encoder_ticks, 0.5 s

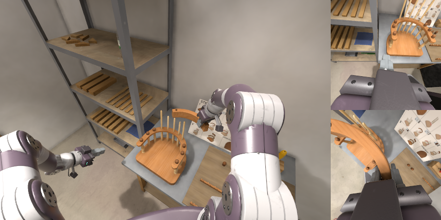R joints 21 1 47 81 15 37 -43, 479 -315 1201, 29 5 -95, 18 -98 0, 30. L joints 28 39 36 86 -93 -54 20, 512 221 1073, 50 -65 -57, -80 -59 -3, 0. Torso joints 896. Base. Camera 24 -18 1776, 71 -16 -69, -22 -98 0
2291,2063,2578,2970,2216,2469,1564,30,2361,2494,2461,3027,989,1434,2279,0,896,0,0,2048

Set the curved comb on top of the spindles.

2177,2237,2513,2823,2171,2476,1713,20,2362,2494,2461,3028,989,1433,2278,0,896,0,0,2048
